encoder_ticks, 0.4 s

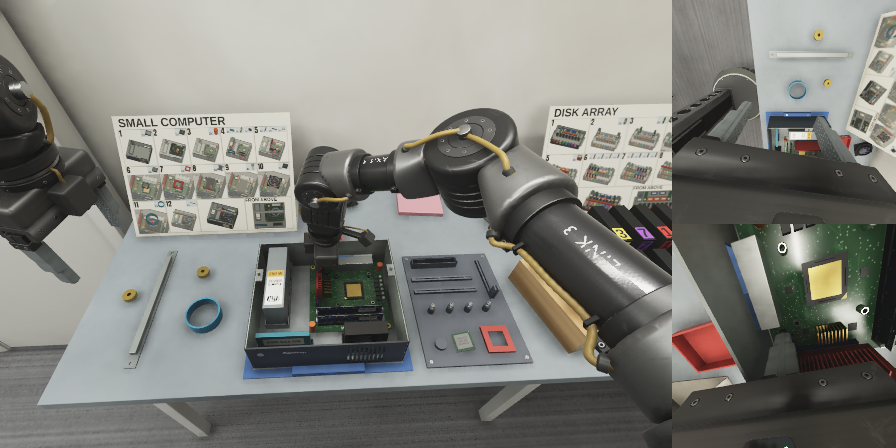R joints 88 -7 -120 63 -60 6 74, 578 -6 29, 9 0 -100, -100 1 -9, 0. L joints 134 44 -122 125 -73 25 -117, 427 311 307, 0 0 -100, 97 -23 0, 87. Torso joints 782. Base. Head -3 47. Camera 125 -4 652, 68 -4 -73, -5 -100 0
3049,1966,680,2769,1360,2121,2895,0,3576,2550,660,3473,1216,2337,715,87,782,0,0,2048,2014,2582

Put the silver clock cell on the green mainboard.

3100,1985,712,2830,1325,2132,2922,0,3582,2552,662,3477,1214,2340,718,87,780,0,0,2048,2016,2583
